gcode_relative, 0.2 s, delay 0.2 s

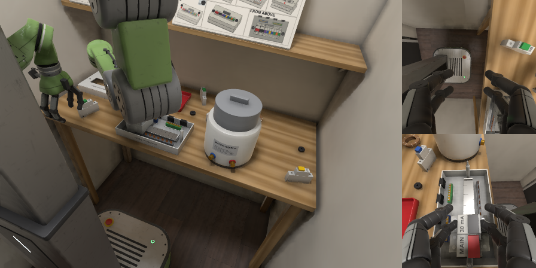R 348 -20 874, 0 -60 -80, -100 0 0, 58, tips 19 -37 147, 18 37 146, -18 28 149, -18 -29 149. L 195 190 918, 0 0 -100, 100 0 0, 57, tips 18 37 146, 18 -36 147, -18 -38 147, -18 38 147. Base. Camera -254 -425 1442, 70 20 -68, 35 -93 8

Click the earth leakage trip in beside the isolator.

T1 G91 G1 X-0.7 Y0.1 Z-5.5 A0.0 B0.0 C0.0 S57.6
T2 G91 G1 X0.0 Y0.0 Z0.0 A0.0 B0.0 C0.0 S57.7
